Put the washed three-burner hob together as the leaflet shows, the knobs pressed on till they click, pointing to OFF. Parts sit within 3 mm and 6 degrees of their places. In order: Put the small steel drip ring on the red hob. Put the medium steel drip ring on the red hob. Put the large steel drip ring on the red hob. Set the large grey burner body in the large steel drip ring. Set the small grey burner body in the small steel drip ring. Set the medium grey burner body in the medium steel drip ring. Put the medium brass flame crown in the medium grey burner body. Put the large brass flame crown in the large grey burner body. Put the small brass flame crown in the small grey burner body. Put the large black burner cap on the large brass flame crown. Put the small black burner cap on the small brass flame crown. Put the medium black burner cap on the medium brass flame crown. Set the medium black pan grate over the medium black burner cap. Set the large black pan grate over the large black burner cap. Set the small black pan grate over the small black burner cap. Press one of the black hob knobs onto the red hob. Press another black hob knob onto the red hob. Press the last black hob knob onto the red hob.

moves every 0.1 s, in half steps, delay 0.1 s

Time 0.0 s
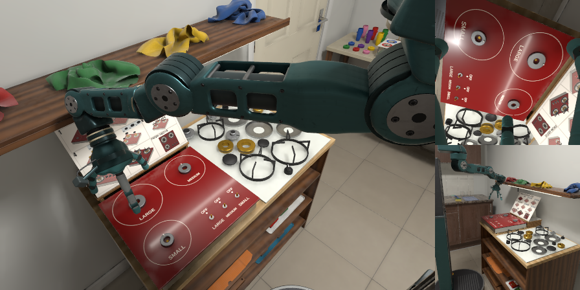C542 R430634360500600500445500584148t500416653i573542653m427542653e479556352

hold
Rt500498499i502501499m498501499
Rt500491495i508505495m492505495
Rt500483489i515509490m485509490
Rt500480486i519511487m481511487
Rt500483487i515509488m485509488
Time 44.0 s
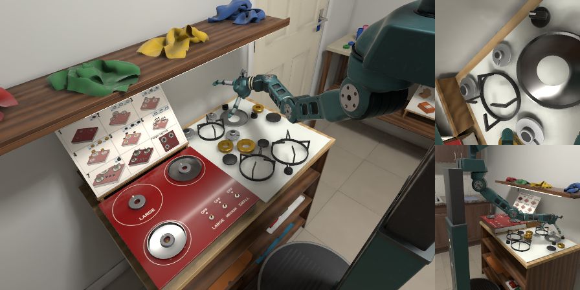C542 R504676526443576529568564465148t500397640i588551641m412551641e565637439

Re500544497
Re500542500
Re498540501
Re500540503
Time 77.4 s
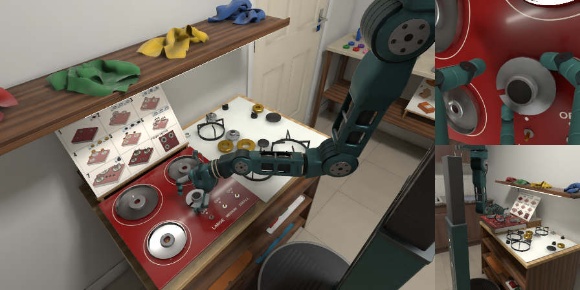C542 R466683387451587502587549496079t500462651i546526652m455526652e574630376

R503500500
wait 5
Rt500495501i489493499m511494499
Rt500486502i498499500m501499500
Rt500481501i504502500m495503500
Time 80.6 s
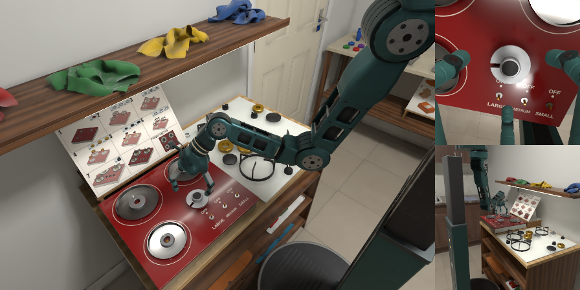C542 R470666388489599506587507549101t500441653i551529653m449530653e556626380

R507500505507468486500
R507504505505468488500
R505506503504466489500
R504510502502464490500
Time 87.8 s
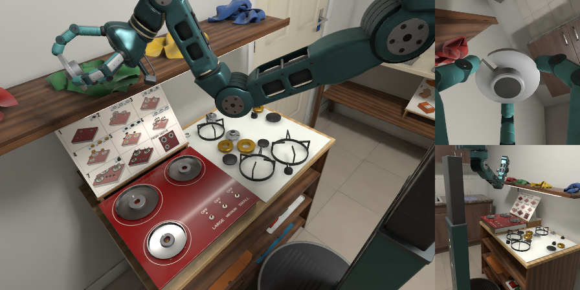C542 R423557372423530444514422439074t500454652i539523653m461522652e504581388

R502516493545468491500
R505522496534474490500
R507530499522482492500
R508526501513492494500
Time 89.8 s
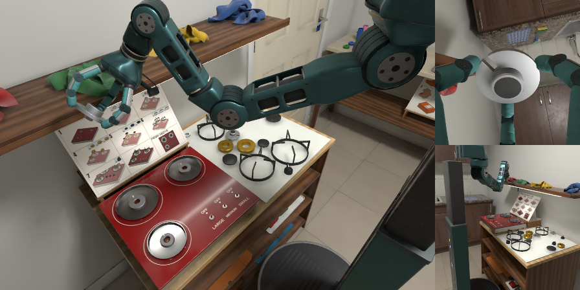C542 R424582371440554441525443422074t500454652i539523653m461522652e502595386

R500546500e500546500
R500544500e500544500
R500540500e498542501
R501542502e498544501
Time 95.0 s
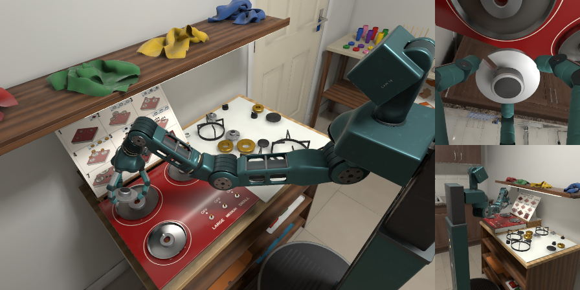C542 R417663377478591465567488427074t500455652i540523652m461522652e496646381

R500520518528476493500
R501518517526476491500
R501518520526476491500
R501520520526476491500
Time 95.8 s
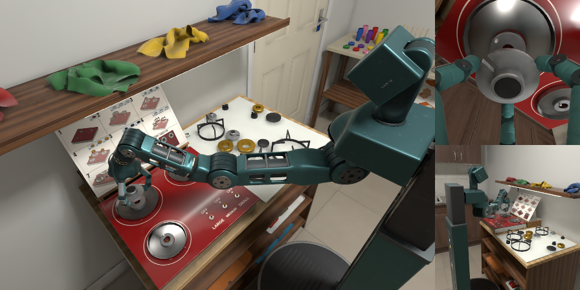C542 R417673386496600494587500450074t500455652i540523652m461522652e495642378

R502542512513488494500i486490497m514491497
R502538506i486490497m514491497
R501524502i486490497m514491497
Ri486490497m514491497
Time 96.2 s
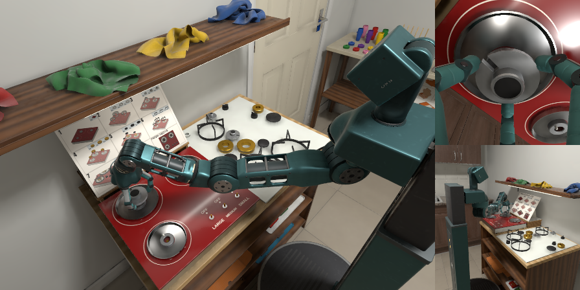C542 R418680387499600500589501455074t500455652i540523652m461522652e496647378

Ri486490497m514491497
Ri486490497m514491497
Ri486490497m514491497
R499502498i486490497m514491497
R495504497i486490497m514491497
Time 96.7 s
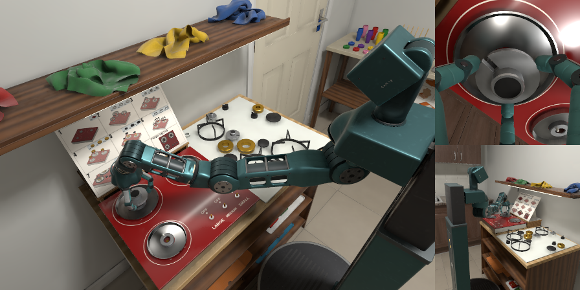C542 R417681387499600500589501455074t500455652i540523652m461522652e496647378

R495506497i486490497m514491497
R499504498i486490497m514491497
R500506500i486490497m514491497
R500508500i486490497m514491497
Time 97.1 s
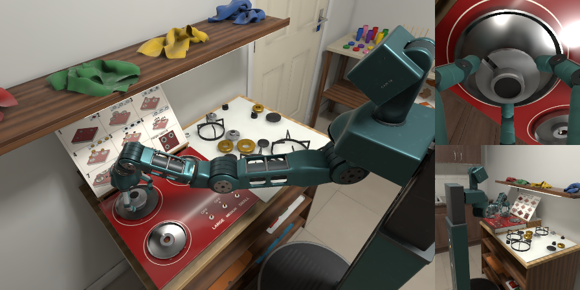C542 R417682387499600500589501455074t500455652i540523652m461522652e495646377

R500510500i486490497m514491497
R500512500i486490497m514491497
R500510500i486490497m514491497
R502508499i486490497m514491497
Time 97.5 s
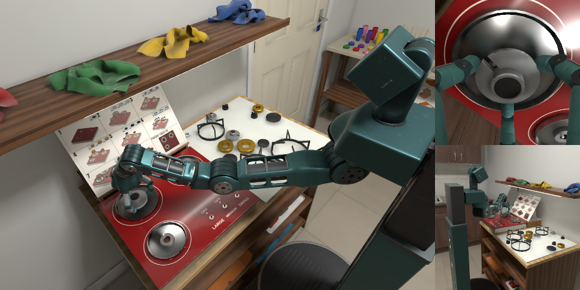C542 R417685387499600500589501455074t500455652i540523652m461522652e496648377

R502506499i486490497m514491497
Ri486490497m514491497
Ri486490497m514491497
Ri486490497m514491497
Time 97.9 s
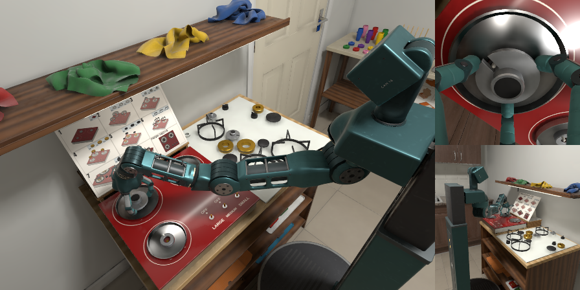C542 R417685387499600500589501455078t500453653i541524652m459523652e496648377

Ri486490497m514491497
R501500502t500508499i490493498m510493498
Rt500502500i497498500m503498500
Rt500499500i501500500m499500500
R500500500t500499500i501501500m499501500
Rt500498500i502501500m499501500
Rt500498500i502501500m498501500
Rt500494500i505503500m494503500
Rm495503500
hold
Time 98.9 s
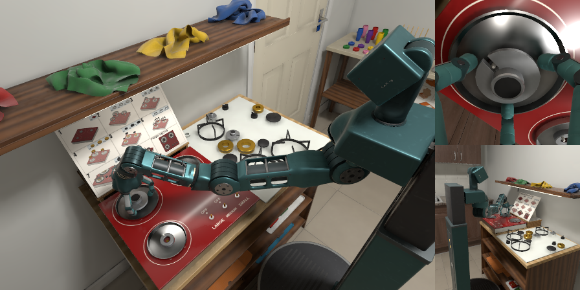C542 R417685387499600500589501455087t500448653i545526652m455526653e496648377

hold
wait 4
R500484500
R503468500
R503456500
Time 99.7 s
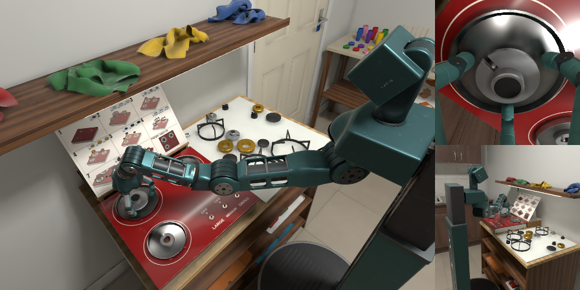C542 R417682387499600500589501455090t500447653i546527652m454526652e496647377

R500460500
R500474500
hold
hold
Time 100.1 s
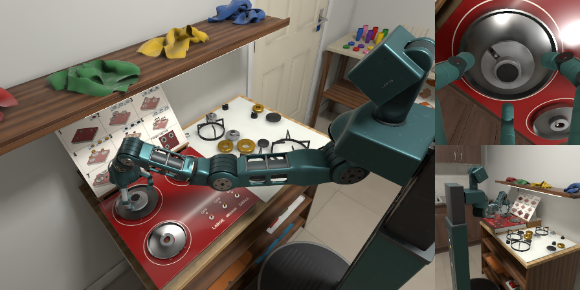C542 R417677387499600500589501455090t500447653i546527652m454526652e495643377

R500500500
R501498502t500503500i497499500m502499500
R504488507501500502500t500508500i493496500m507496500
R506476516504502502500t500512500i490494500m510494500
R508468535505506503500t500512500i490494500m510494500
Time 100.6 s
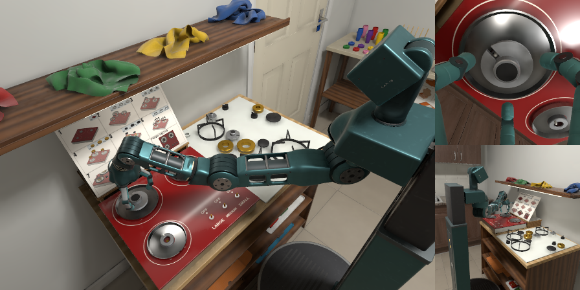C542 R417675388498600500589502455081t500452653i542524652m458524652e495643378

R513464554507510505500t500512500i490494500m510494500
R521464576511516507500t500512500i490494500m510494500
R530468589512520508500t500512500i490494500m511494500
R542472595513522510500t500505500i491495500m506497500
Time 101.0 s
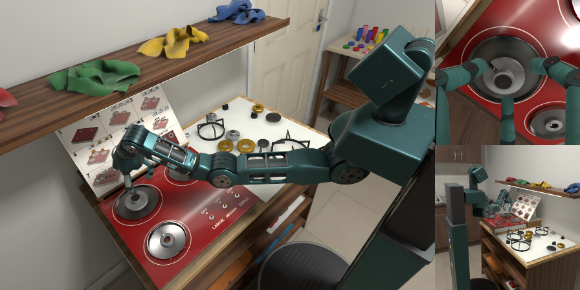C542 R421668400495600507585508448052t500467653i530518652m470517653e496646383

R549476594512522508500t500505500i496498500m505497500
R558480589514524507500t500502499m502499499
R566482588512526508500t500506498i495497498m507496498
R572488583511526507500t500501500i498499500m502499500
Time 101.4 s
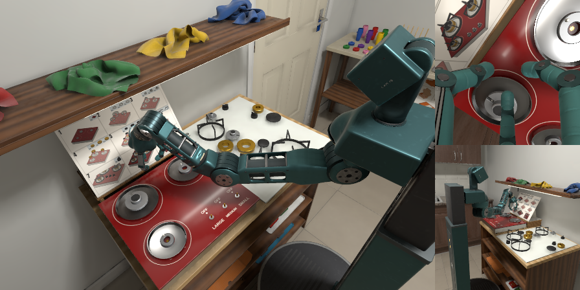C542 R431663420490598517574519436039t500473652i525514652m476514652e499655391

R573492582509528508500t500504499i494496498m506497498
R572496581509530508500t500498501i501501501m498501501
R570500585509530508500
R567502587509532508500
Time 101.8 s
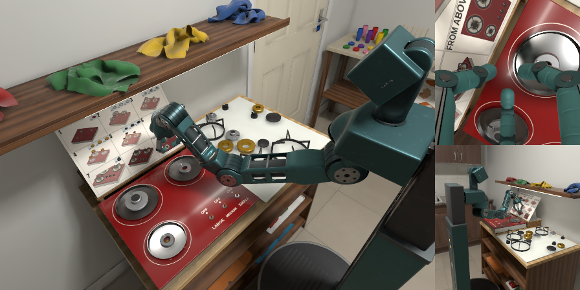C542 R446662437488596526558528424032t500475652i521512652m479512651e504664398

R563502591510534509500
R554504593510534509500
R548504595510532509500
R541504599512532508500
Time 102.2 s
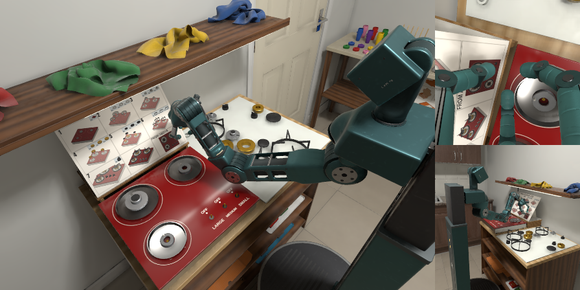C542 R460662459488593536534538414037t500474652i523513652m477513652e509668407

R536504603514530507500
R530508605514528504500
R526508606514524504500
R522510604514522504500
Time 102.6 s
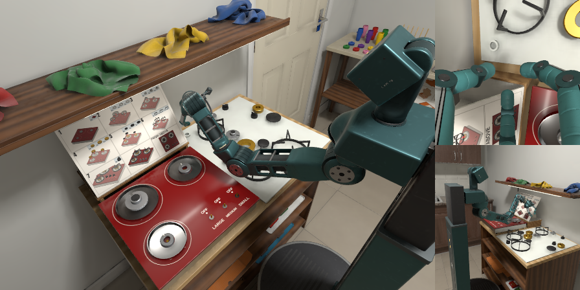C542 R466663478492589545517545412037t500474652i523513652m477513652e513668415

R519512604515518503500
R519518604515516503500
R520522603515514503500
R522526601514510501500
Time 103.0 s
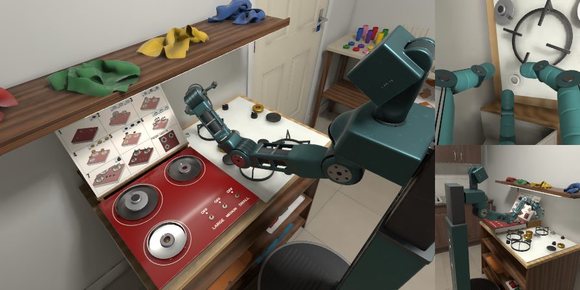C542 R470666500497584554504554416037t500474652i523513652m477513652e517665423

R525532599514508501500
R528540596513506503500
R529546591511504501500
R527550576508502501500
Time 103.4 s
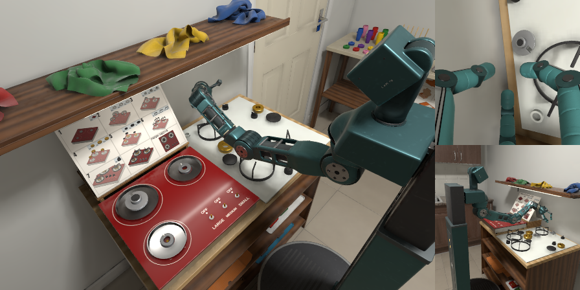C542 R475673521500579561499561421037t500474652i523513652m477513652e521662430

R524552558506500501500
R518548537
R511540522503498500500
R505524509
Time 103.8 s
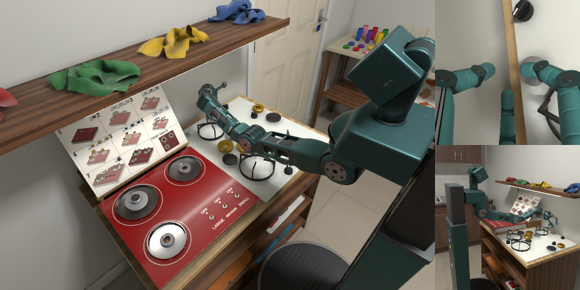C542 R480684532500577564499564423037t500474652i523513652m477513652e525661434

hold
hold
hold
hold
R501488504
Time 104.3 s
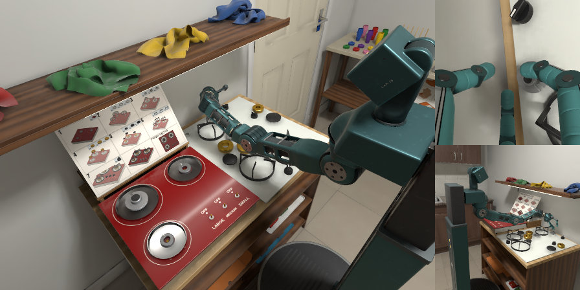C542 R480685532500577564499564423037t500474652i523513652m477513652e525662434

R502474506
R503456503501502502500
R499448498500504500500
R496456495500504500500
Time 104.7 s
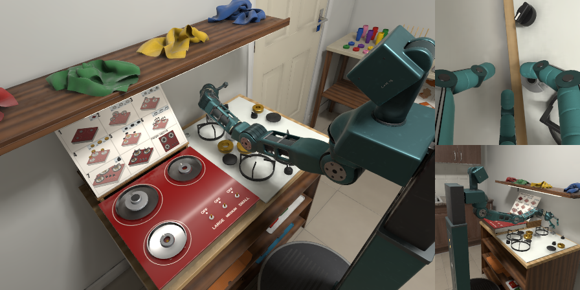C542 R481678533500576565498565424037t500474652i523513652m477513652e524658435

R498476494500504500500
hold
R500498500500502500500
hold
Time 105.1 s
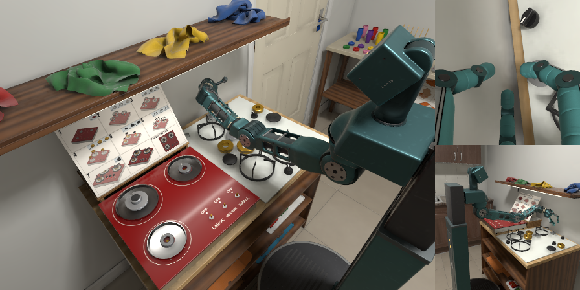C542 R480675532502576564497564424037t500474652i523513652m477513652e523656435

hold
hold
R500510500e500510500
R500528500e500528500
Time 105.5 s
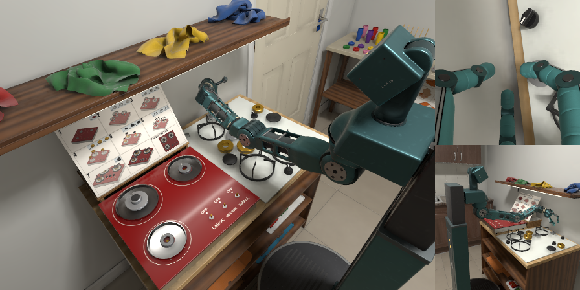C542 R480676532502576564496564424037t500474652i523513652m477513652e523657435

R500544500e500542500
R500546500e500544500
R500538500e500538500
R500524500e500528500
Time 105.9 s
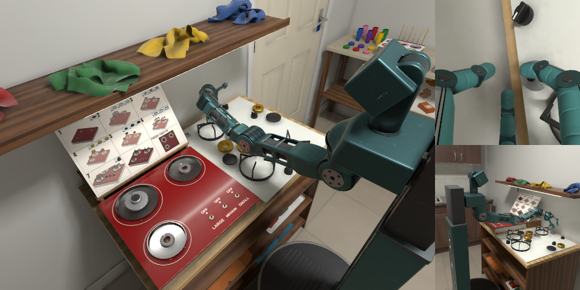C542 R480684532502576564496564424037t500474652i523513652m477513652e523665435

hold
hold
hold
hold
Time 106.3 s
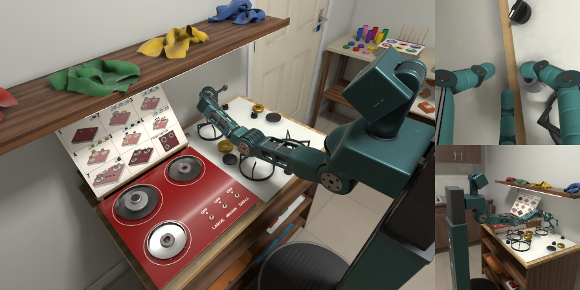C542 R480685532502576564496565424037t500474652i523513652m477513652e523667435

hold
R499502498489500499500
R499506498480500498500
R499516498486500499500
R500532497494500499500
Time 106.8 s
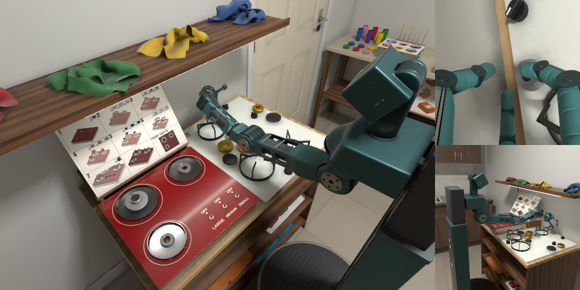C542 R480687532503582558497558418037t500474652i523513652m477513652e523660436

R499540498
R498538501
R500530500
R502520499
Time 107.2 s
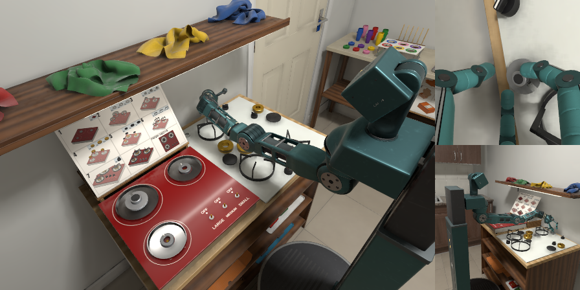C542 R480694532503582557497557418037t500474652i523513652m477513652e523662436

R500510500
R500506500
hold
hold
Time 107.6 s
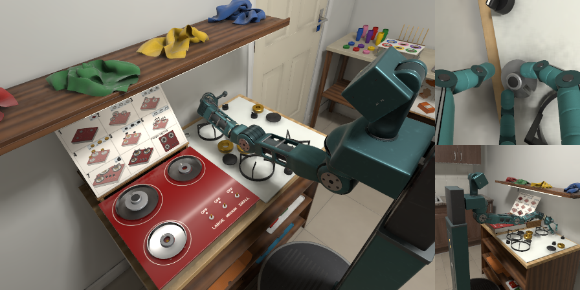C542 R480696532502582557497557418037t500474652i523513652m477513652e523663436

hold
R500500500t500503500i498499500m502499500
R500502500t500508500i493496500m507496500
Rt500501500i498499500m502499500
Rt500505498i492496497m507496497
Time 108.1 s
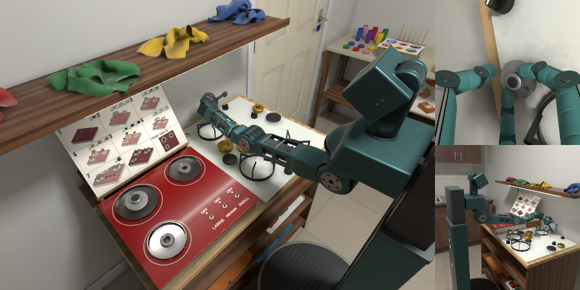C542 R480696532502582557497557418028t500478652i519511653m481511652e523663436

Rt500504500i497498500m503498500
Rt500504500i499499500
Rt500503501i502501501m498501501
Rt500501499i496498498m503498498
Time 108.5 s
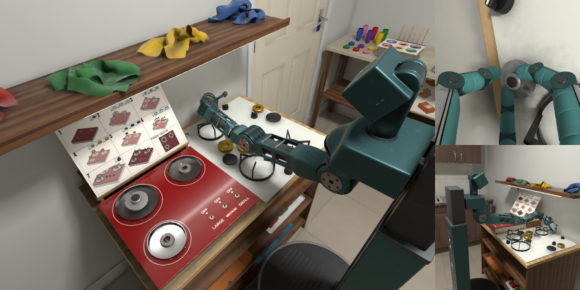C542 R480696532502582557497557418024t500482652i519511653m482511653e523663436

Rt500505497i490494495m509495495
Rt500509495i484491492m516491492
Rt500509496i484491492m516491492
R500496500
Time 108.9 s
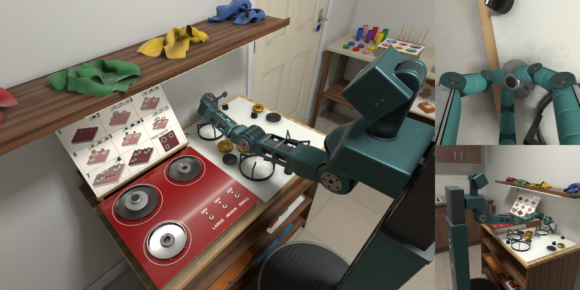C542 R480696532503582557497557418015t500490648i516509652m483510651e523663436

R500482500t500502499
R504466499
R515452490498506494500
R525446474495512491500
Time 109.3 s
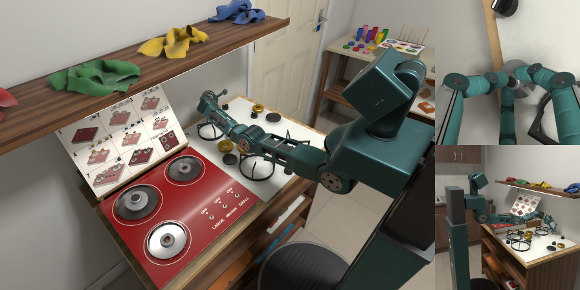C542 R482689530506582556496556418014t500492647i516509652m483510651e523663436

R519436448495514488500
R508438425496512485500
R496440410497510487500
R486448402498506488500
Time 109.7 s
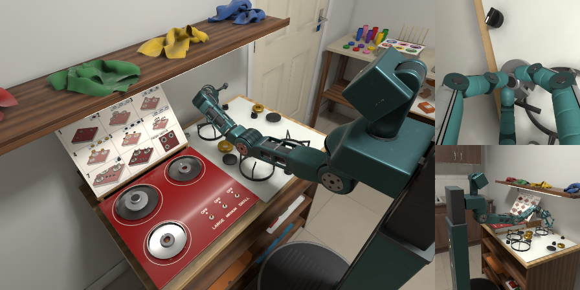C542 R484677515517583553494555417014t500492647i516509652m483510651e519666431

R478454399498504491500
R474458397499502493500
R474460397
R473462395499498498500
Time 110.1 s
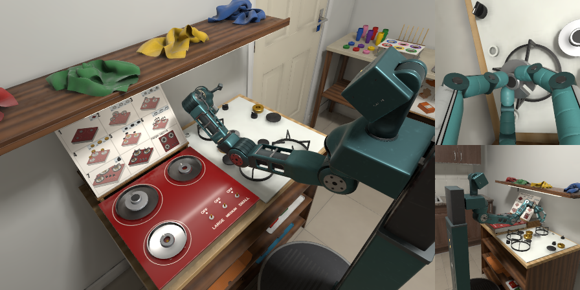C542 R479669497520582553496555417014t500492647i516509652m483510651e512669421

R474460397498496501500
R474462397498494504500
R474462397498494504500
R474462397497492505500
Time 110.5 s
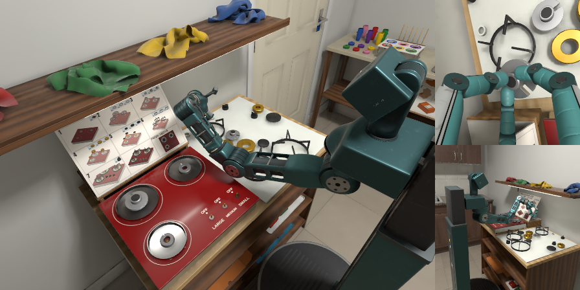C542 R473660473515583553498554416014t500492647i516509652m483510651e506670410

R477462397498490507500
R480462397496490508500
R484464396496488508500
R486464395495486509500
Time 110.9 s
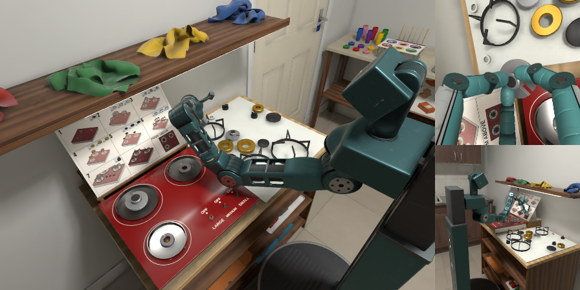C542 R469654454507585553501553415014t500492647i516509652m483510651e501669398

R488468395495484509500
R490468394495484509500
R494474393495482512500
R497478390495480512500
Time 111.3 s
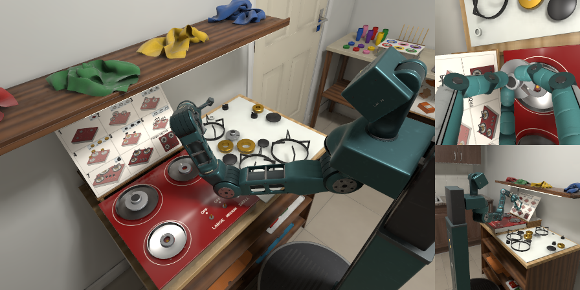C542 R467647429492586550509550414014t500492647i516509652m483510651e498667384

R500482391493478511500
R500486391493476511500
R505490390493474511500
R507494390495474512500
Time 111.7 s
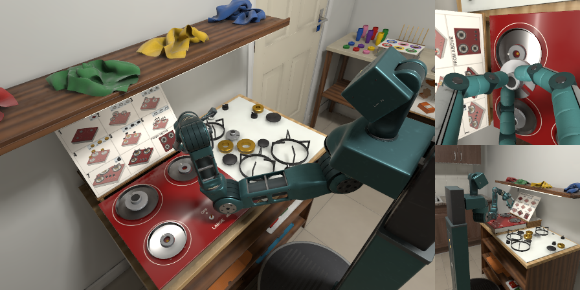C542 R467645409478587544518548414014t500492647i516509652m483510651e498667369

R507498390495472512500
R510506393496468511500
R515522399497466513500
R524538410496466514500
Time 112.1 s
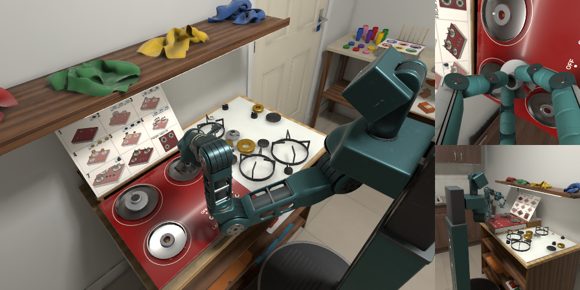C542 R468646386461585535533548419014t500492647i516509652m483510651e502671353

R532562429497466513500
R537578451496466511500
R539584475498470510500
R539576494498478507500
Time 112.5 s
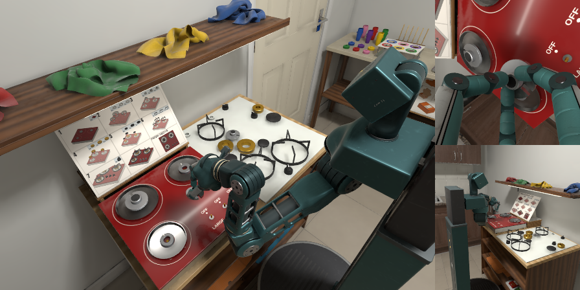C542 R475660375447582523546551427014t500492647i516509652m483510651e512688348

R534560503501484504500
R525540505501490502500
R514522504500494500500
hold
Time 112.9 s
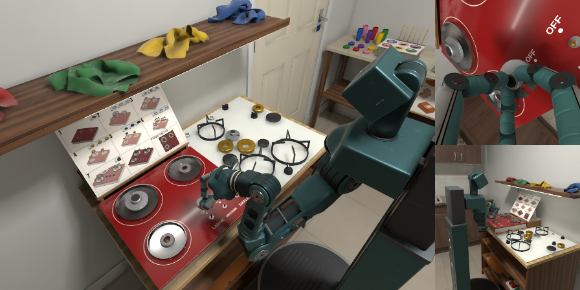C542 R481670375443580518552552432014t500492647i516509652m483510651e519699351

R501500502500500500500
R500498500
hold
hold
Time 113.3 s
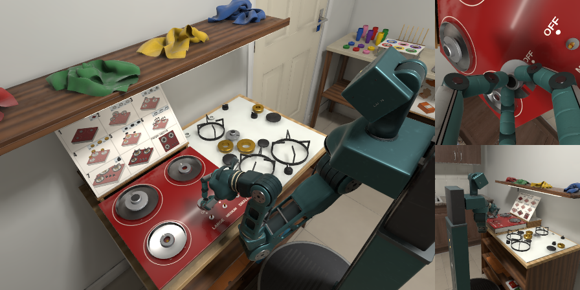C542 R481670375443580518551552432014t500492647i516509652m483510651e519699351

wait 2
R500494500
R500486500e500486500
R500476500e501476502
R500466500e504466502
